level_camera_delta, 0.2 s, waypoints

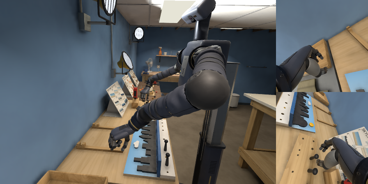R 94 479 1402, 0 100 0, -62 0 -78, 35, tips 15 22 124, 23 72 125, 6 72 125, -10 41 66, -21 39 60. L -79 431 570, -11 99 -1, 99 11 9, 19, tips 15 -23 124, 16 -70 125, 6 -43 74, -10 -40 66, -22 -39 60. Base. Camera 614, 1 27 96, 100 -4 0

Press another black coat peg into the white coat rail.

R500500500500500500499t500500500i500500500m500499499r500500500l500500499 L500500500500500500501t500501500i500500500m500500500r500500500l500500500 B500500500
